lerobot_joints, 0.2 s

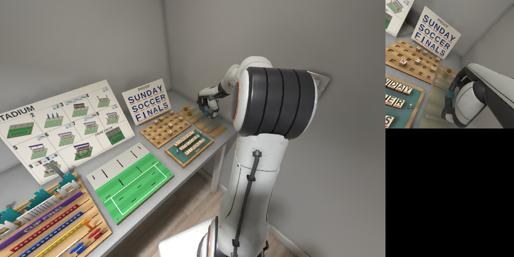R joints 31 13 104 27 48 -81, 617 -205 76, 0 1 -100, 97 22 0, 8, tips 25 45 154, 26 87 156, 9 62 91, -14 58 82, -30 58 74. Torso joints 370. Camera 17 124 637, 66 -27 -70, -38 -92 0
{"j1.pos": 30.8, "j2.pos": 13.4, "j3.pos": 104.0, "j4.pos": 26.8, "j5.pos": 48.0, "j6.pos": -81.4, "grip.pos": 6, "thumb_x.pos": 24.5, "thumb_y.pos": 44.9, "thumb_z.pos": 154.0, "index_x.pos": 25.7, "index_y.pos": 86.7, "index_z.pos": 155.8, "middle_x.pos": 9.0, "middle_y.pos": 62.1, "middle_z.pos": 91.4, "ring_x.pos": -13.8, "ring_y.pos": 58.1, "ring_z.pos": 81.7, "little_x.pos": -30.4, "little_y.pos": 58.4, "little_z.pos": 74.1, "t1.pos": 370.4}

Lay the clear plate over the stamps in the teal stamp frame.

{"j1.pos": 28.0, "j2.pos": 7.6, "j3.pos": 109.6, "j4.pos": 22.7, "j5.pos": 40.8, "j6.pos": -65.3, "grip.pos": 0, "thumb_x.pos": 25.2, "thumb_y.pos": 53.4, "thumb_z.pos": 150.3, "index_x.pos": 26.8, "index_y.pos": 77.6, "index_z.pos": 151.4, "middle_x.pos": 9.0, "middle_y.pos": 64.1, "middle_z.pos": 89.4, "ring_x.pos": -14.8, "ring_y.pos": 60.0, "ring_z.pos": 79.7, "little_x.pos": -30.4, "little_y.pos": 59.4, "little_z.pos": 72.1, "t1.pos": 370.4}
